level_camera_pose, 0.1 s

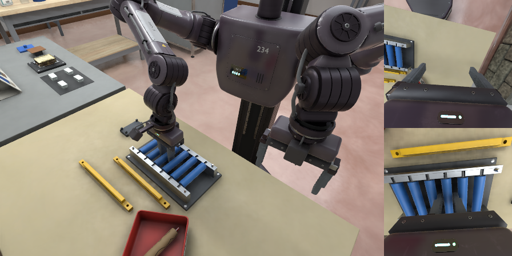R -73 527 466, 1 100 1, -74 0 68, 27. L 206 385 292, 0 100 0, 81 0 -58, 110. Base. Camera 570, 1 66 75, 100 -1 0
R482632367501600501426500568027 L551596323500600500581500442110 B500500500

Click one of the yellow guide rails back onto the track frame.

R482631367501600501426500568027
